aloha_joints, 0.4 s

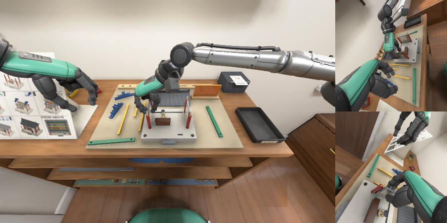R joints 113 29 -96 100 108 -51 -18, 483 70 94, 0 2 -100, 11 99 2, 13, tips 15 33 124, 24 61 125, 7 61 125, -10 41 61, -22 40 55. L joints 140 89 -102 130 110 -70 -6, 415 230 188, 1 0 -100, -65 76 -1, 30, tips 15 -25 125, 24 -69 126, 6 -69 125, -10 -40 66, -21 -39 60. Torso joints 153. Base. Head 0 33. Camera 195 0 391, 68 0 -73, 0 -100 0
[2.449, 1.549, -1.786, 2.265, 1.919, -1.228, -0.106, 0.31, 0.015, -0.025, 0.125, 0.024, -0.069, 0.126, 0.006, -0.069, 0.125, -0.010, -0.040, 0.066, -0.021, -0.039, 0.060, 1.971, 0.507, -1.669, 1.741, 1.887, -0.885, -0.308, 0.13, 0.015, 0.033, 0.124, 0.024, 0.061, 0.125, 0.007, 0.061, 0.125, -0.010, 0.041, 0.061, -0.022, 0.040, 0.055, 0.153, 0.000, 0.000, 0.000, 0.000, 0.570]

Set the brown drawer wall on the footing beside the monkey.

[2.449, 1.549, -1.786, 2.265, 1.919, -1.228, -0.106, 0.31, 0.015, -0.025, 0.125, 0.024, -0.069, 0.126, 0.006, -0.069, 0.126, -0.010, -0.040, 0.066, -0.021, -0.039, 0.060, 1.974, 0.508, -1.667, 1.744, 1.887, -0.887, -0.305, 0.13, 0.015, 0.033, 0.124, 0.023, 0.060, 0.125, 0.007, 0.061, 0.125, -0.010, 0.041, 0.065, -0.022, 0.040, 0.058, 0.153, 0.000, 0.000, 0.000, -0.001, 0.569]
